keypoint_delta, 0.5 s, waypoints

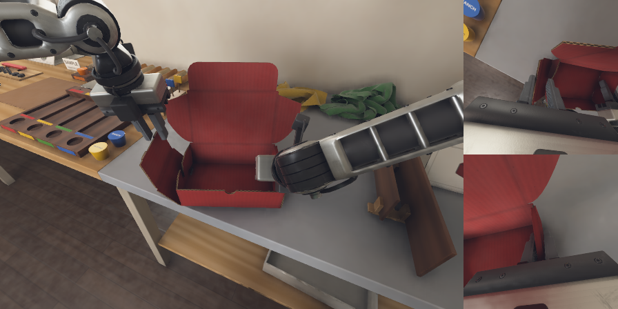R 104 349 349, 2 71 70, 100 0 -3, 14. L -159 250 355, 11 97 21, 99 -10 -6, 24. Base. Head 2 41. Camera 380, 0 65 76, 100 0 0

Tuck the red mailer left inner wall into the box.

R500506499506498501497498501 L396535503565469489595487491 B500500500
